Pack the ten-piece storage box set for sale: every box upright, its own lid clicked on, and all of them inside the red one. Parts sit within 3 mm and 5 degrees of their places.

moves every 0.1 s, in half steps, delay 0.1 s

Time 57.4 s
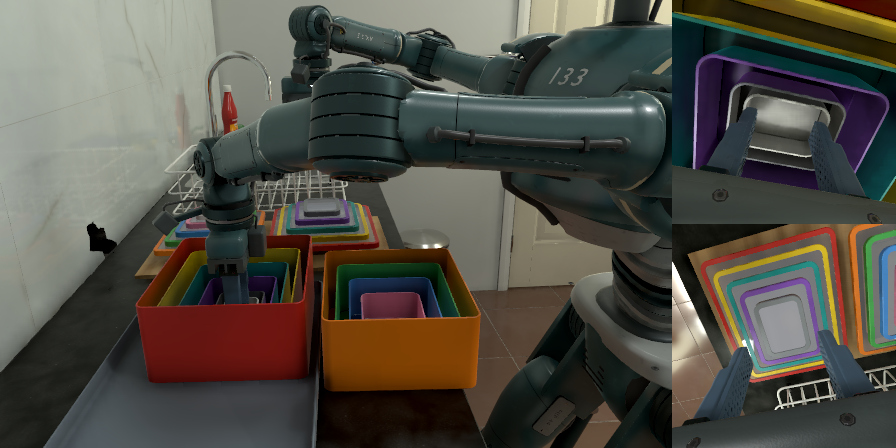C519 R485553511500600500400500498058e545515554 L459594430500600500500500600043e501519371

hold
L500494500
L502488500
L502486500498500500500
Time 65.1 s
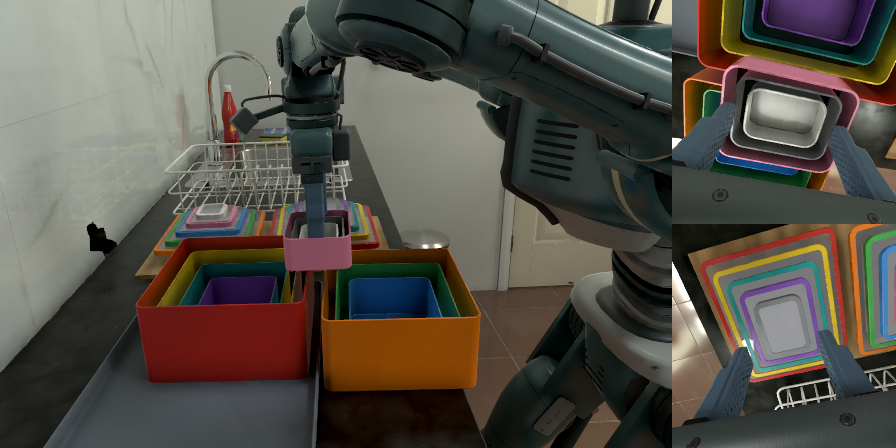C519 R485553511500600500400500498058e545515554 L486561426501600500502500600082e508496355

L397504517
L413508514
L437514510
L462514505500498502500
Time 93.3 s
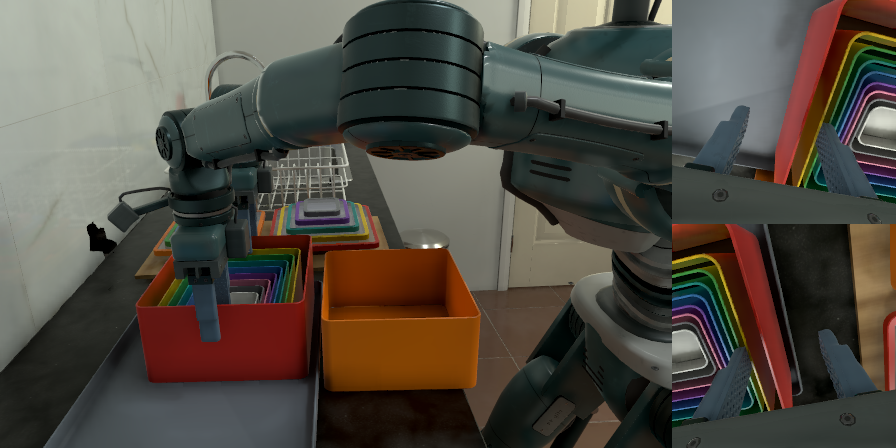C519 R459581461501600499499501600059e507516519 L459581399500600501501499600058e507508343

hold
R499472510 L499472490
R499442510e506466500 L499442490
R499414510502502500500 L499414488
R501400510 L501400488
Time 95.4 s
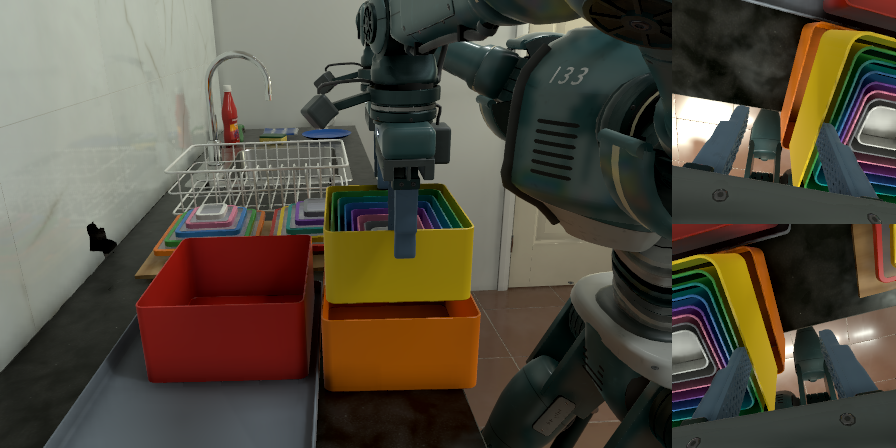C519 R513555454501600499500501600060e520498530 L512555391500600502501498600059e532491318

R501500510504500500500
R501500510
hold
R501504510 L501502490
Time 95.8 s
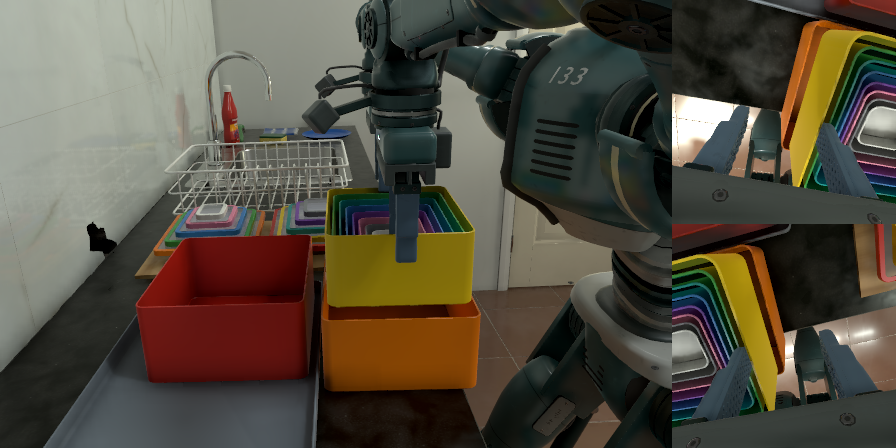C519 R513556454501600499500501600060e520499530 L512555391500600502501498600059e532491318

R503522508 L501522490
R503544508 L501544488496500500500
R501560508 L501562490
R501570508e488522497 L501570490
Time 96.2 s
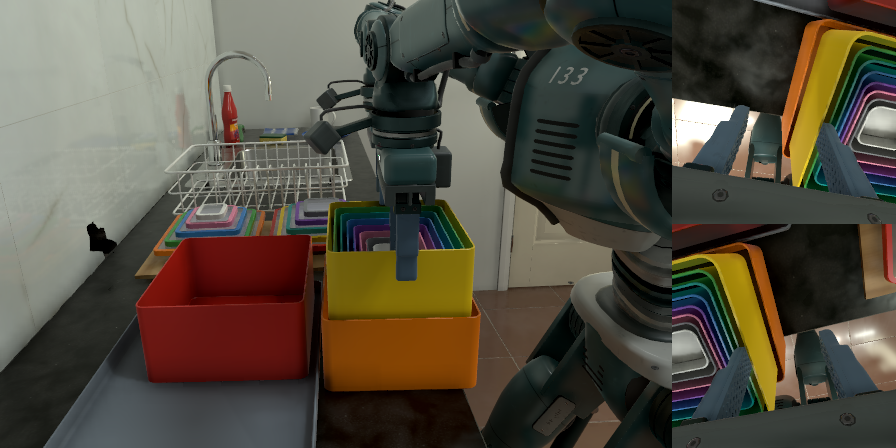C519 R513562453500600499501501600060e519501530 L513562391500600502501498600059e531493318

R501572508 L501572490
R501568508 L499570492e479522509
R501556508 L501556492
R501538508 L501538492
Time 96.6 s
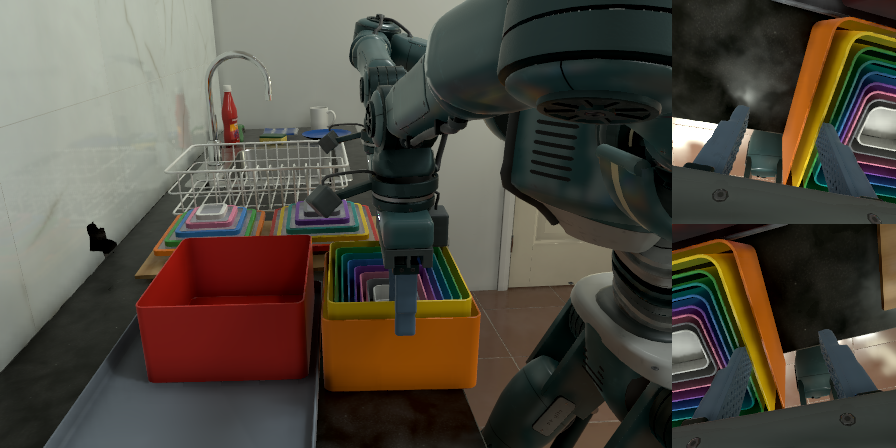C519 R513578453500600499501501600059e515507528 L513578391500600502502498600059e526499319

R501520508 L501520492
hold
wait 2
R501502508 L501500492
R499504508 L499502492
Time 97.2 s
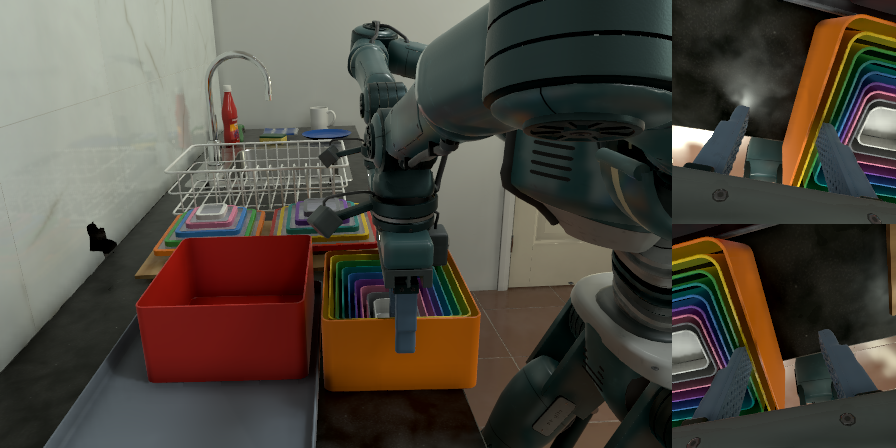C519 R513581453500600499500501600059e514510528 L513581391500600502501498600059e524501320

R499504508 L499504492
R499504508 L501504492
R502502504 L500502496
R502502500 L500502502
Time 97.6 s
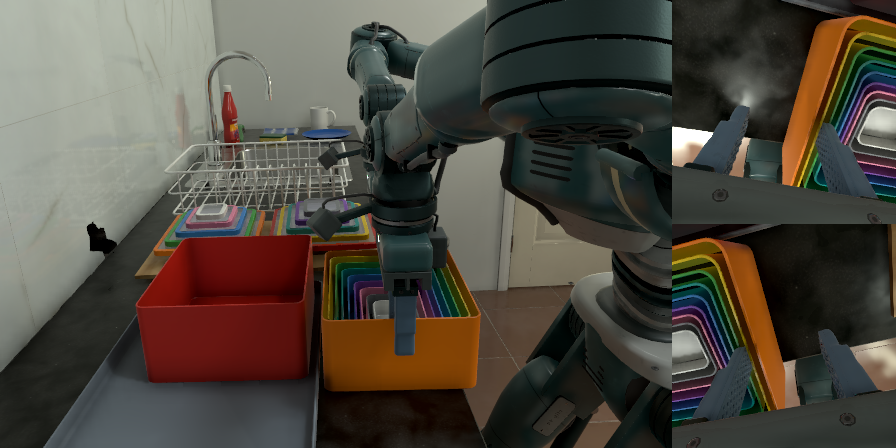C519 R513582453500600499500501600059e514510528 L513582391500600502501498600059e524501320

R502502496 L500500506
R500500494 L501498508
R498492494 L502492506
R500488498 L500488500
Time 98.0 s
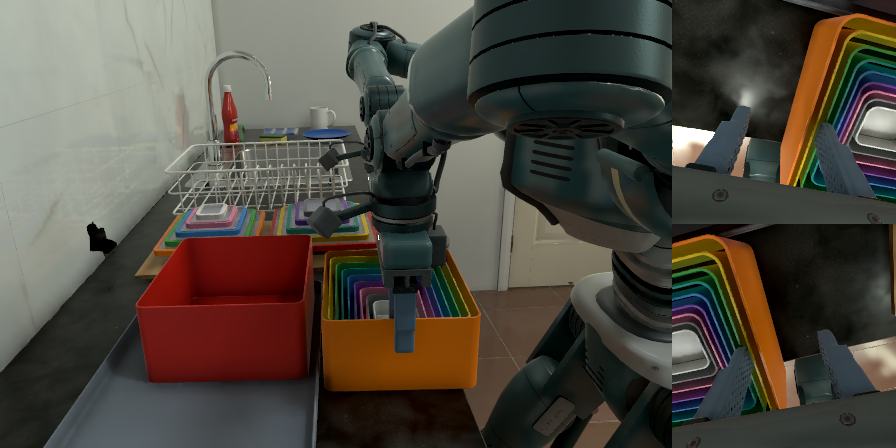C519 R513582452501600500500500600058e513510526 L513582392500600500501500600057e522501321

R501490510 L501492488
R501496520 L501498480
R501500522 L501500478
R501500518 L501500482
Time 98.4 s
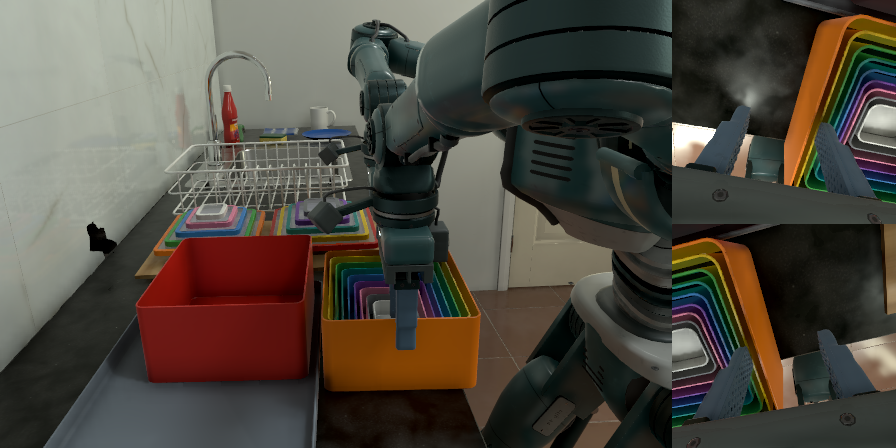C519 R513580454501600500500500600058e514510528 L513580390500600500501500600057e524501319

R499500510 L499500490
hold
hold
hold
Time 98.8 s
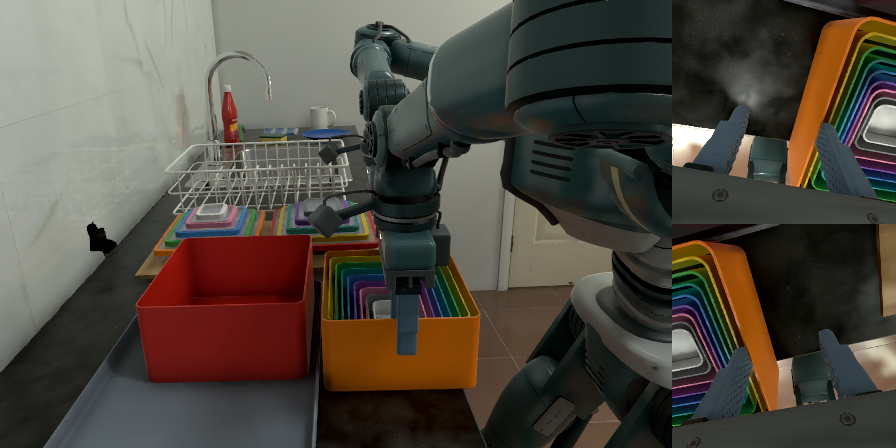C519 R513581456500600499500501600060e516510530 L513580389500600502502498600059e526502317

R501474510 L501474490
R501444510 L501444490
R501418510 L501416490e528460494
R499404510 L501402490e532454498
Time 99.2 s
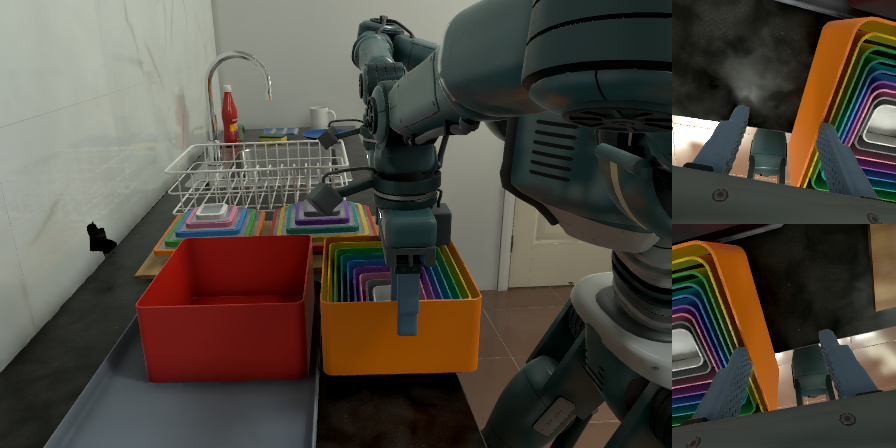C519 R513573456501600499500501600060e517508531 L513573388500600502502498600059e528500316

R497402510 L497400492
R493410512 L493410491
R479430513e516468499 L478430495
R461454515 L460454497
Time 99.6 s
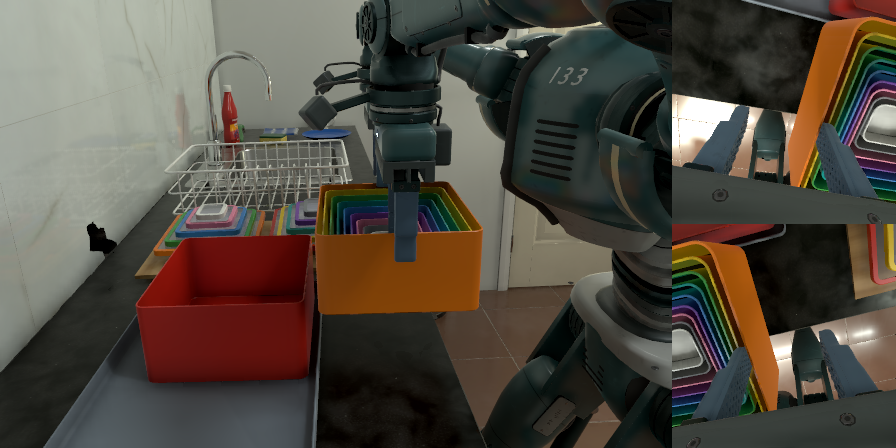C519 R512553456501600498500502600060e521499532 L511552389500600502501498600059e534491316

R437474520 L436474500
R414486522 L416488502
R404496524 L404496504e463496540
R398498523 L397498505
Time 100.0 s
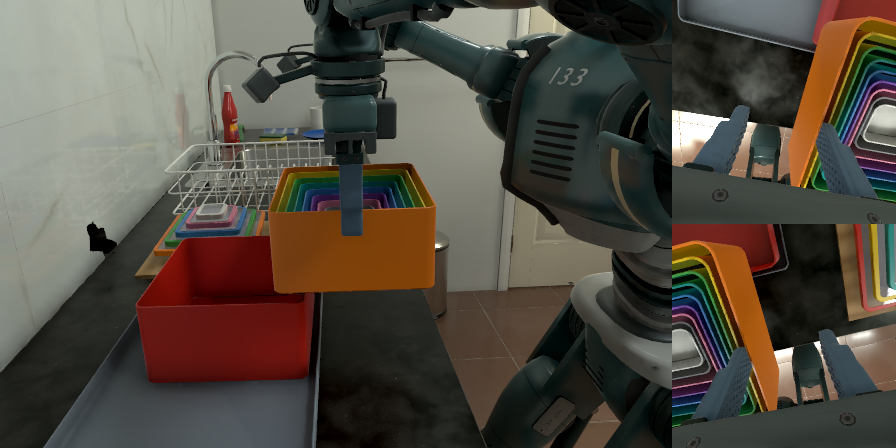C519 R497548458501600499500501600060e521498531 L496548391501600502501498600059e530490321

R396500525504500500500 L395498505
R394500525 L395498505
R396500525 L397500505
R402500524 L402502503
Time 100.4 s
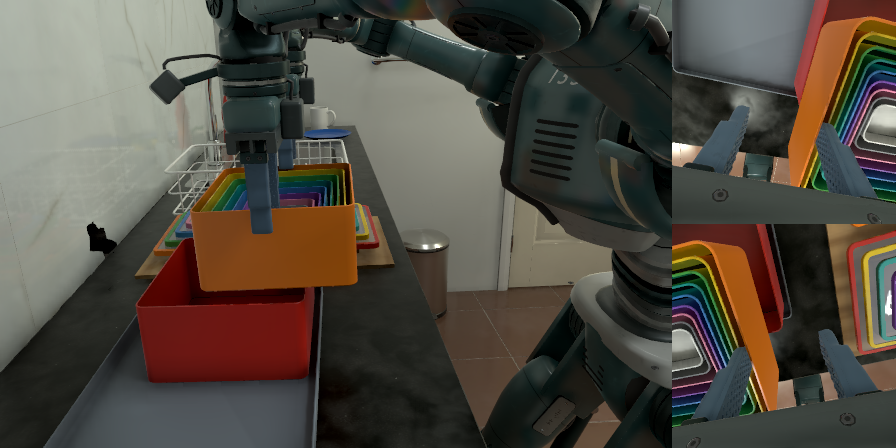C519 R474548461501600499500501600059e516501526 L474548394501600501501499600059e520491331

R422506521e480502469 L422508501
R451512519 L450512497
R477506514 L476506492
R491500511
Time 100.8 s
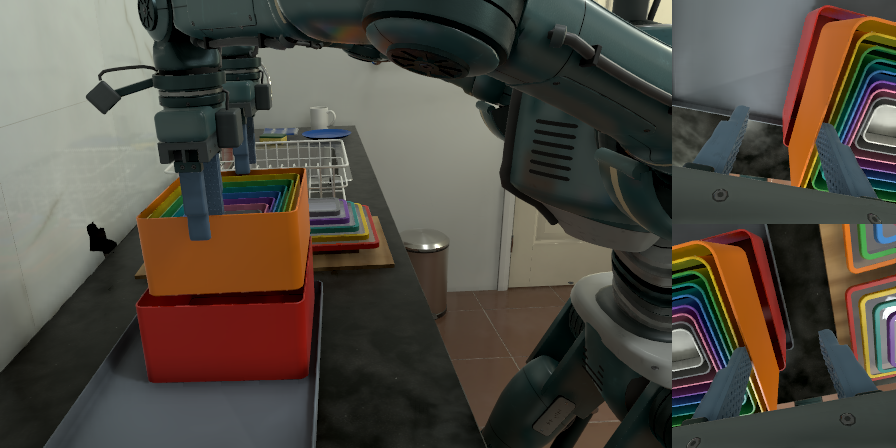C519 R460551463501600499500501600059e511502519 L460550396501600501502499600059e513495341

L497498490
hold
R499500510 L499500490
R499516510 L499516490
R497534512 L499534492496498500500
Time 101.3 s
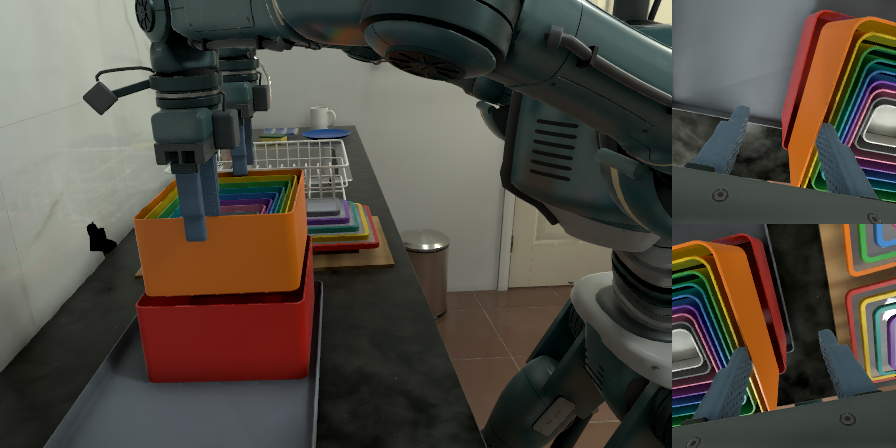C519 R460551463501600499500501600059e511503519 L459550396500600501502499600059e512495342

R497548512 L497548492
R497556510 L497556492
R499560510 L499562490e494520496
R499560510 L499562490e494518498
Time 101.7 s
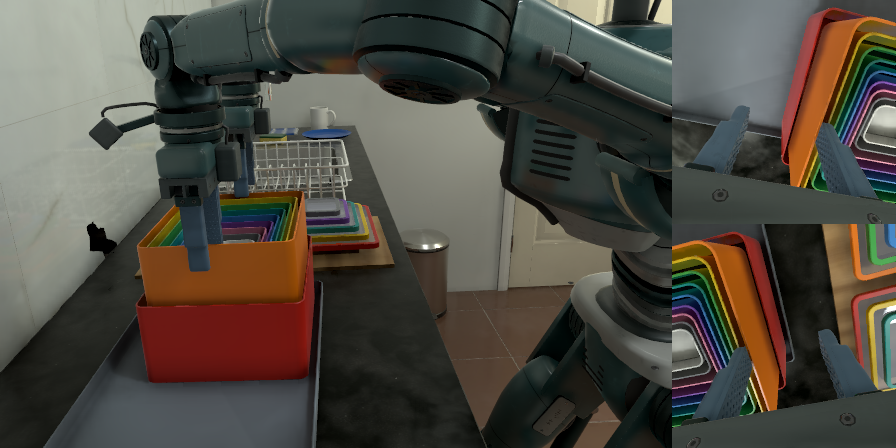C519 R460561463501600499500501600059e510507520 L459561397500600501501499600059e511500342

R499560510 L499560490
R499556510 L499556492
R499542510 L499544490
R499526510 L499526490
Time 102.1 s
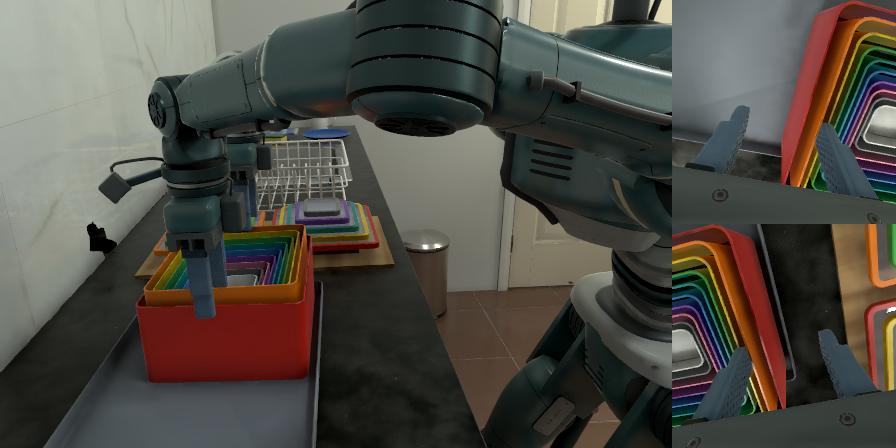C519 R460574463501600499500501600059e509513521 L459574397501600501501499600058e509505342

R499512510 L499510490
L499502492
hold
hold
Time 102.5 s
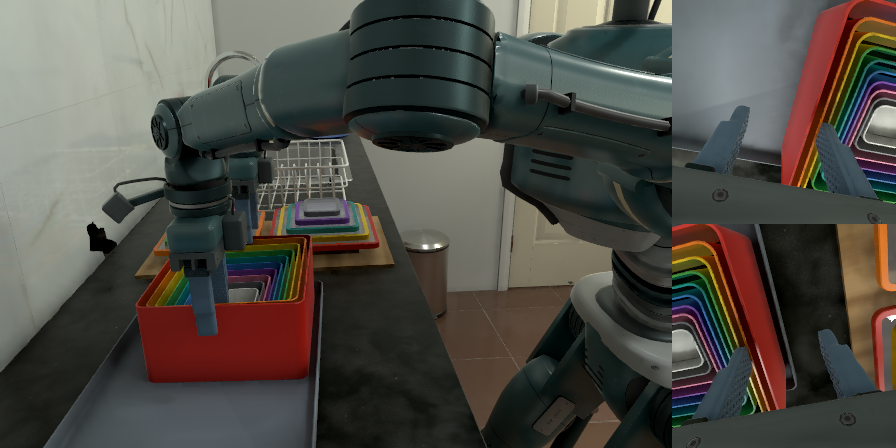C519 R460578463501600499500501600059e509515521 L459578397501600501501499600058e508506342

R499500508 L499500490
R499502508 L499502490
R499504508 L499504490
R499504508 L499506492
R500502506 L500504496
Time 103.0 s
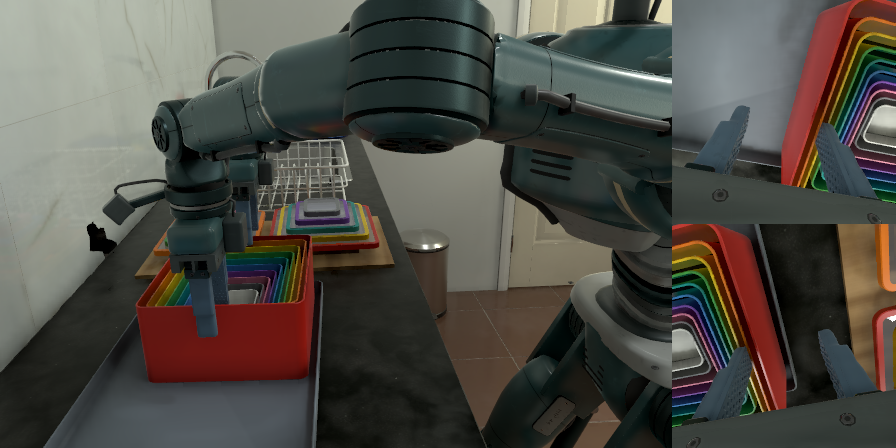C519 R460579463500600499500501600059e509515521 L459579397500600501501499600058e508507341

R498502502 L500502500
R498500496 L500502504
R500498494 L499498508
R500480494 L500480506
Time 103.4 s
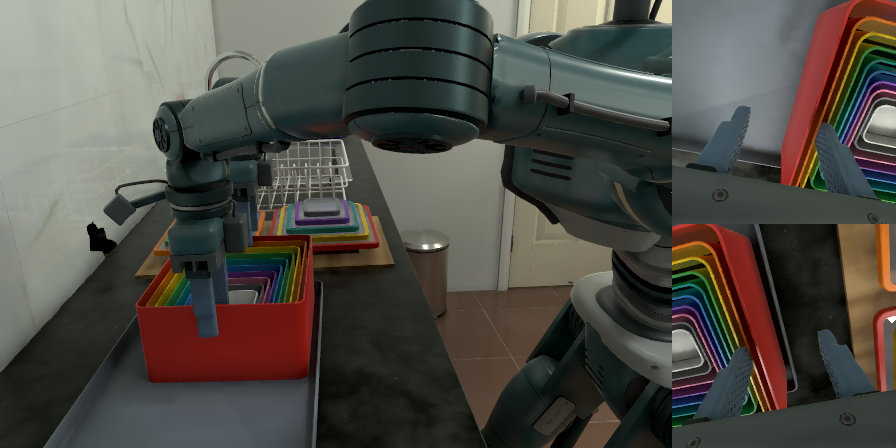C519 R460579463501600500500500600058e508515520 L459579397500600500501500600057e508507342

R496462496 L496462504
R484458493 L487458507
R473464490500498500500 L475462514500498500500
R453474485 L457474519
